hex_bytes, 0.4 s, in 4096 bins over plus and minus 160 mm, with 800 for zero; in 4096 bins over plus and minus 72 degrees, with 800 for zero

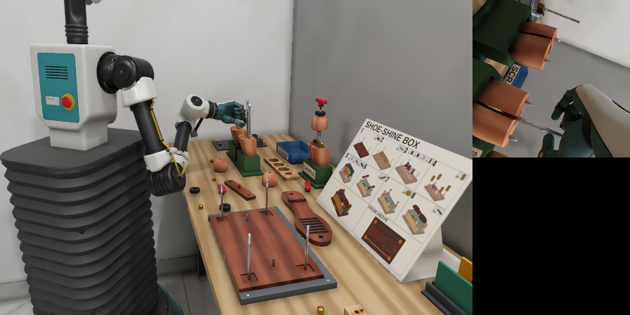R 41 350 1402, 92 34 -18, 20 -3 98, 12, tips 17 28 106, 17 66 108, 7 44 73, -10 40 65, -22 40 58. Base. Camera 536, 0 33 94, 100 1 0

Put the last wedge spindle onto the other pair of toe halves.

7CE8076518017FB7FFDF78008008008008008007F37FE80880180280C7FB80280C800800800
